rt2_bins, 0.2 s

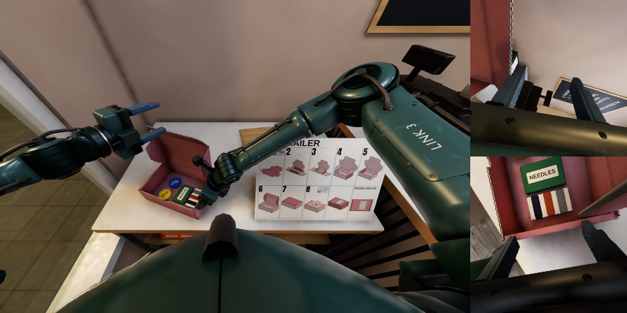R 394 80 84, 18 41 -89, 91 -41 0, 88. L 484 182 340, 80 -59 -14, 14 -5 99, 62. Base. Head -4 47. Camera 106 -6 578, 68 -4 -73, -6 -100 0

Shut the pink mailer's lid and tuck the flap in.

0 128 128 128 128 128 128 51 128 128 128 128 128 128 112 128 128 128 128 128
